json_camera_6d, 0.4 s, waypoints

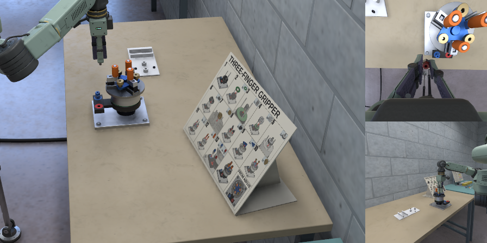R -270 -215 1929, -2 81 58, 19 58 -79, 15. Base. Camera 1139, 3 -81 -58
{"arm": {"position": [-0.270, -0.215, 1.929], "rotation": [0.981, -0.099, 0.167, 0.194, 0.575, -0.795], "gripper": 0.015}, "base": [0.000, 0.000, 0.000]}

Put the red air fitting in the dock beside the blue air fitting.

{"arm": {"position": [-0.269, -0.166, 1.850], "rotation": [0.982, -0.089, 0.165, 0.186, 0.570, -0.800], "gripper": 0.009}, "base": [0.000, 0.000, 0.000]}
